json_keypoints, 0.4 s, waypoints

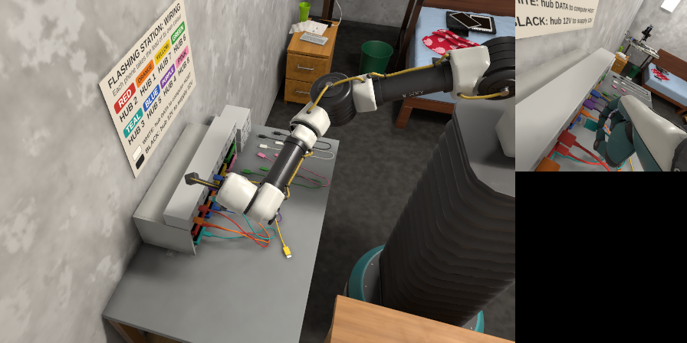R 151 -745 944, 1 -25 -97, -100 6 -3, 0, tips 17 38 107, 21 52 109, 7 44 65, -10 42 57, -21 41 52. Base. Camera 723 -564 1768, -64 -10 -76, -16 99 0
{"arm": {"points": [149.4, -714.5, 1060.0, 160.6, -745.2, 944.1, 140.7, -744.1, 943.6], "thumb": [17.4, 37.9, 107.2], "index": [21.3, 52.3, 109.1], "middle": [6.6, 44.3, 64.6], "ring": [-9.8, 42.3, 57.4], "little": [-21.4, 40.8, 52.2]}, "base": [0.0, 0.0, 0.000]}

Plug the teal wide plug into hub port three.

{"arm": {"points": [152.6, -733.8, 1062.2, 160.8, -755.1, 943.9, 140.4, -753.3, 944.0], "thumb": [19.2, 50.1, 100.0], "index": [21.4, 41.3, 101.0], "middle": [6.6, 45.3, 63.1], "ring": [-10.7, 43.3, 55.7], "little": [-21.4, 41.8, 51.2]}}
